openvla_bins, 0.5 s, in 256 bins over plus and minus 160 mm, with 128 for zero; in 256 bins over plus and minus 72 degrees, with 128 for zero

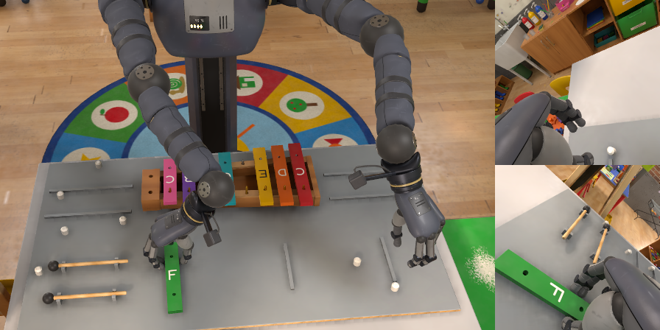R -164 206 1320, 0 71 70, -99 10 -10, 35, tips 15 22 124, 23 71 125, 6 71 125, -10 41 66, -22 39 60. L 312 168 1199, -1 70 71, -51 -62 60, 36, tips 15 -21 125, 24 -72 126, 7 -72 126, -10 -40 66, -22 -40 59. Camera 1104, 1 -71 -71

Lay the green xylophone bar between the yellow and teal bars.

128 128 128 128 128 128 67 128 132 127 128 124 128 128 123 128 128 128 128 128 128 128 128 128 128 128 128 128 95 128 128 128 128 128 128 128 128 128 128 128 128 128 128 128
